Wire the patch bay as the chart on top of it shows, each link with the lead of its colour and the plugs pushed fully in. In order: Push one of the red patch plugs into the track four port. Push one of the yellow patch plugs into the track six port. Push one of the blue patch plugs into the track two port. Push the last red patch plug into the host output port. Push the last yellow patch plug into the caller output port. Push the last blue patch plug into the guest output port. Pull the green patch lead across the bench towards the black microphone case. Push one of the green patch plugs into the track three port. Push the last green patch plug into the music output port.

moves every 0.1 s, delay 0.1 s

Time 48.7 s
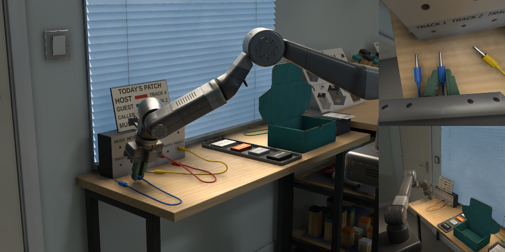C514 R461634645475593528575500567013e553533619

R519483522500494500500
R515492527500495500500
R506498523
R498500514500499500500
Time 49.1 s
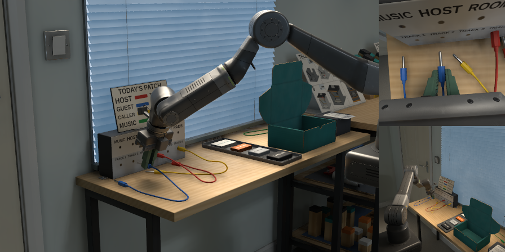C514 R468629654473593526569500572013e557521625

R497501506
hold
hold
hold
R497499503499500499500
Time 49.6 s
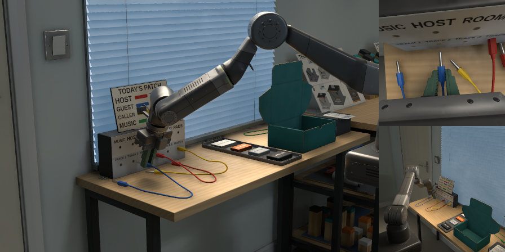C514 R467629657473593526569500573013e557522627

R494499505
R493499507499500499500
R493499508
R491499510
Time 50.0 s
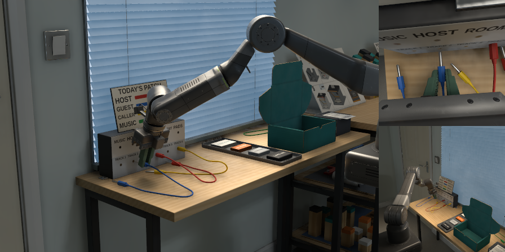C514 R464629659474593524569500572013e556525628

R490499510
R490498510501500502500
R490497510502500503500
R489496510503500503500
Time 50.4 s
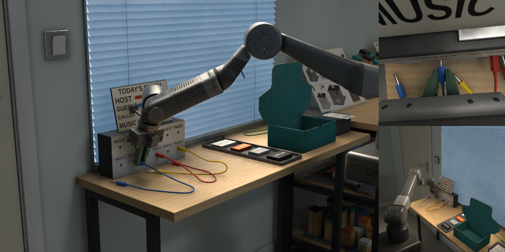C514 R460629663474593524569500573013e554530631

R488496512
R491495509
R494495506
R498497502500500502500
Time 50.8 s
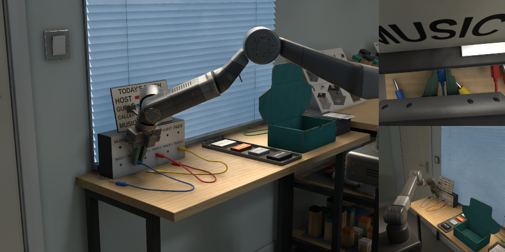C514 R458629665474593526569499572013e553533631

R502498498499500501500
R503498497499500500500
hold
R503498499
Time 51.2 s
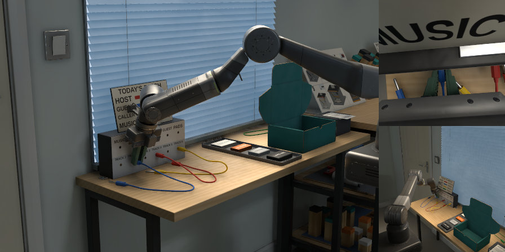C514 R458629665474593525569500572013e553532632

hold
R501498500500500500500
hold
hold
hold
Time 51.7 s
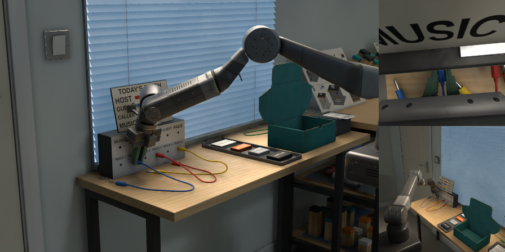C514 R458629665474593525569500572013e553532632

R501499500
hold
hold
hold
R501499499500500500517
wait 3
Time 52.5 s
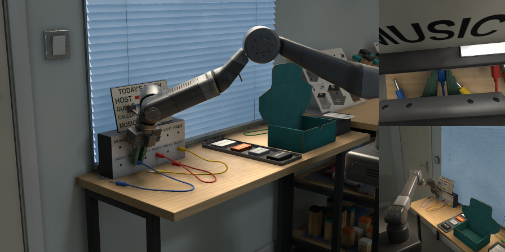C514 R458630664474593525569500572026e553532631

hold
R504494499
R509487497
R521484502500498500500
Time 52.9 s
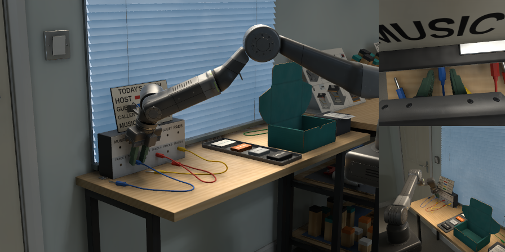C514 R459628664474593525569500572030e554531631

R535486513500495500500
R545490524500492500500
R550495530500491501500
R550498531500492501500
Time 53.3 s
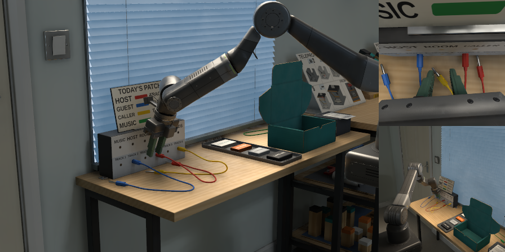C514 R475623671471593523562500578030e561515635

R547498529501492500500
R538498523501493500500
R526498516500496500500
R514499509500498500500
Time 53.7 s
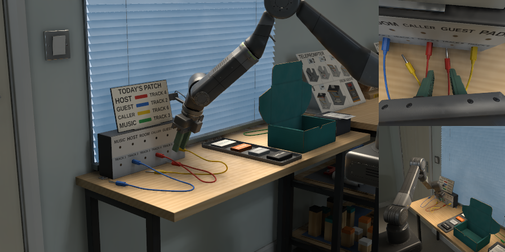C514 R493623682468593520553500585030e569503643

hold
R502499500
hold
hold
R499504501500501500500
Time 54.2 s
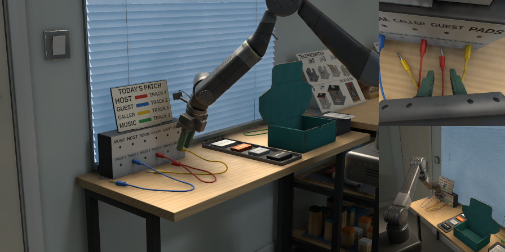C514 R495623683468593520552500585030e571501645

R496512503500502500500
R493522506
R490531508500501500500
R491529507500501500500
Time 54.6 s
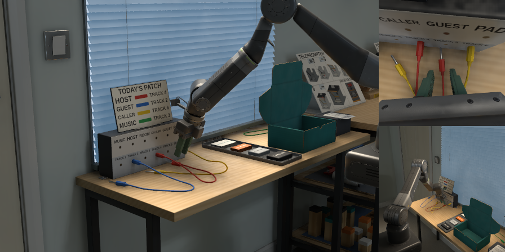C514 R493630685469593520554500584030e568506646

R494519504
R498508502
R500502501
hold
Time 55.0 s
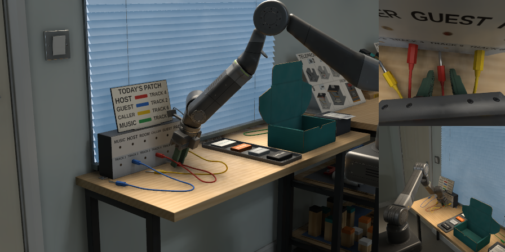C514 R490638687469593520554500584030e563514648

R501499500500500501470
hold
hold
hold
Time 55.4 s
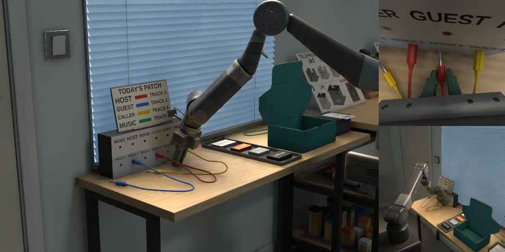C514 R490638687468593520554500584014e563514648

hold
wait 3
R502492498500501500500
R503483495
R504470487500502500500
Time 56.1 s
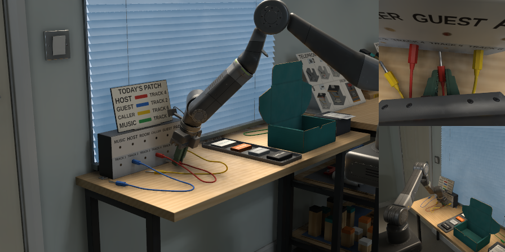C514 R490635686468593521555500583014e564512647

R503462478500504500500
R491464468500506500500
R477473460500507500500
R468480458500506499500
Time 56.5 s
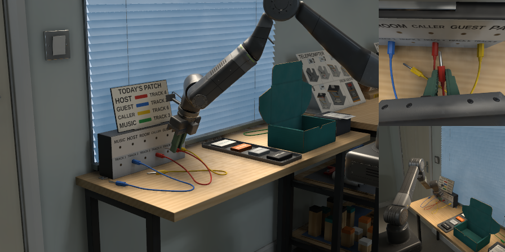C514 R486621673470593523562500579014e567504637

R466484459500506500500
R468486463500505501500
R471489470500504501500
R478493485500503500500
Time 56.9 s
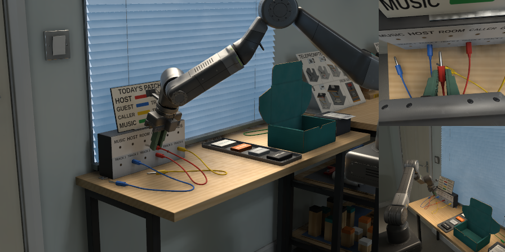C514 R471615657472593526568500573014e563510627

R485498498
R493500503
hold
hold
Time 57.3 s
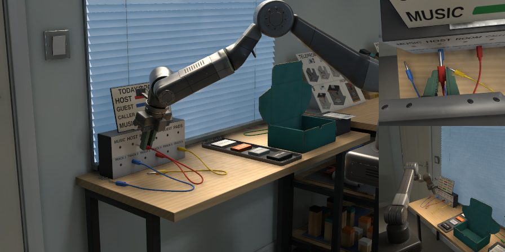C514 R466615657473593526569500573014e561514627

hold
R498499503
R495499506
R493500507
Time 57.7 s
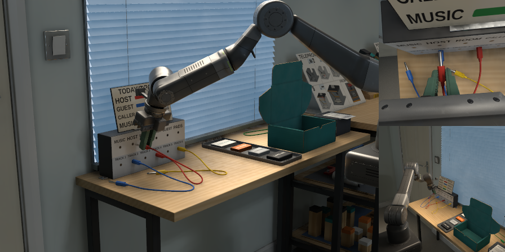C514 R466615658473593526569500573014e561515627

R493499508
R491499510
R490498511500500501500
R490498510501500502500
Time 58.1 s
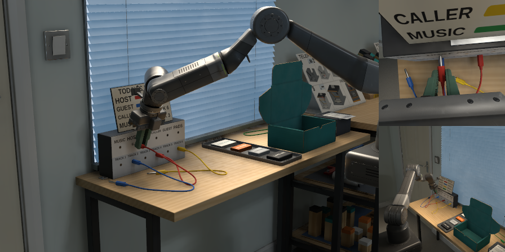C514 R462615661473593526569500573014e559519629

R490496510502500503500
R489496510502500503500
R488495512502500503500
R491495509
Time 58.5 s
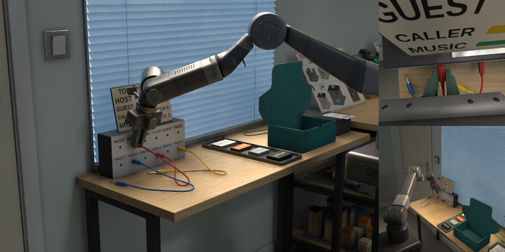C514 R458615664473592527569500572014e557523631

R494495507
R498497502501500502500
R502498498500500501500
R503498498
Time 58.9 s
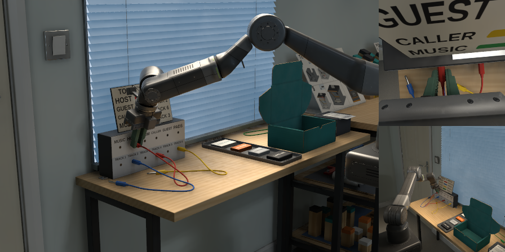C514 R458615664473593526569500572014e557523631

hold
R503498500500500500500
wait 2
R502498500
hold
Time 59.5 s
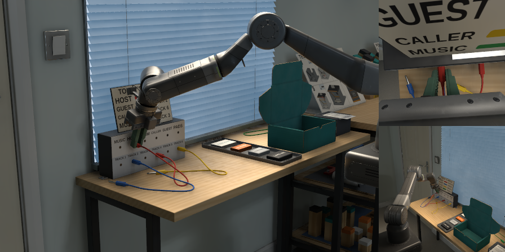C514 R458615664473593526569500573014e557523631

hold
hold
R502498499500500500516
hold
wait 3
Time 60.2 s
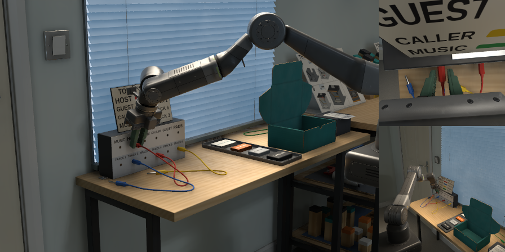C514 R459615664473593526569500573030e557523631

R504494498
R509488495500498500500
R518486496500488500500
R526489500500477500500
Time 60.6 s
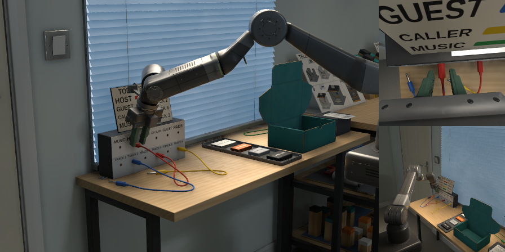C514 R460613663472593525568500574030e558519630

R529493504500470500500
R530499505500467500500
R530502506500467500500
R531501506500467500500
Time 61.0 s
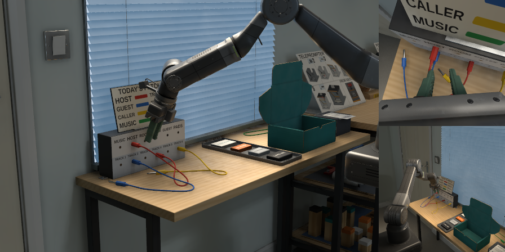C514 R472610664464593512532500595030e567505635

R530500505500467499500
R528500505500469499500
R522500504500476500500
R515501502500485500500
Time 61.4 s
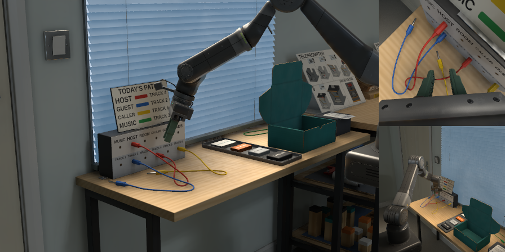C514 R484611666463593494484500599030e573498642

R507500501500492500500
R503499501
hold
hold
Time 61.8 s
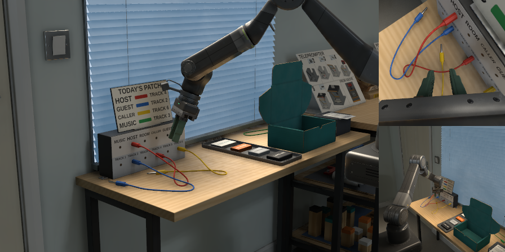C514 R488611667464593489469500595030e574497645

R498506498
R494517497500501500500
R488533496
R484544495500502500500
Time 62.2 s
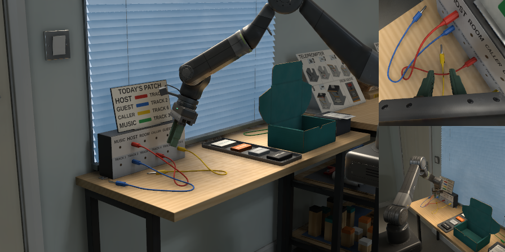C514 R486617666464593489470500595030e572499644

R484545494
R486537495
R491525497
R495514498500500501470
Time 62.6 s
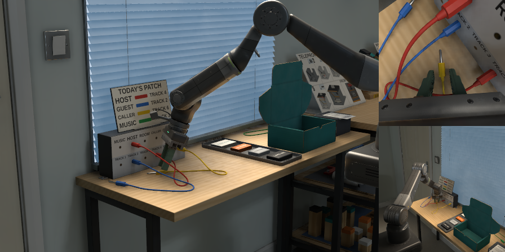C514 R479635664465593489472500596030e562514644

R498505499
hold
R501499500
hold
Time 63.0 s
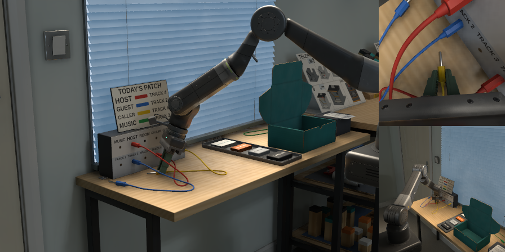C514 R478638664464593489472500596014e560518644

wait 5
R501499501
hold
hold
hold
R503491500500503500500
R504482501500506500500
